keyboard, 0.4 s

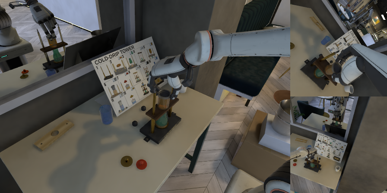R 88 477 604, 11 97 20, -86 -1 51, 49, tips 22 31 176, 34 101 178, 9 102 178, -15 61 80, -31 60 72. Base. Camera 689, 1 64 77, 100 -2 0

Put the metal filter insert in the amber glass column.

> a1 q1 z5 thumb 0 -11 1 index 1 6 1 middle 0 7 2
